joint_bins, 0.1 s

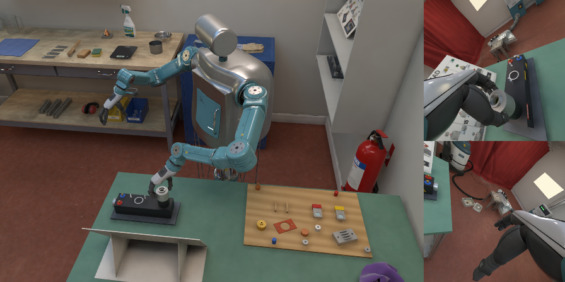R joints 29 47 -16 118 40 -90 31, 472 -315 249, 0 0 -100, 100 0 0, 96, tips 15 -12 123, 21 106 124, 4 106 125. L joints 82 46 -105 113 36 -62 82, 475 175 152, -1 -1 -100, -100 6 1, 54, tips 15 -12 124, 24 -81 126, 6 -81 125. Torso joints 448. Base. Camera 866 1157 1283, -43 -64 -64, -83 56 -1

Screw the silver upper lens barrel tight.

128 128 128 128 128 128 128 255 128 128 128 128 128 128 128 128 128 124 114 134 120 134 96 161 142 128 128 128 128 128 128 128 128 128 127 128 128 128
